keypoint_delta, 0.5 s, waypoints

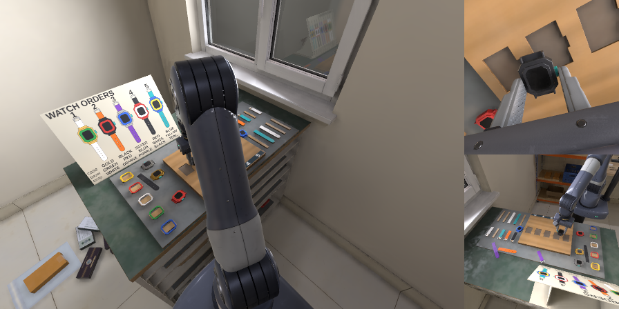R -141 599 546, 0 100 -1, 82 1 58, 41. Base. Head -43 46. Camera 1530, 0 72 69, 100 0 0

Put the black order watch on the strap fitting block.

R505511527513500500487500505
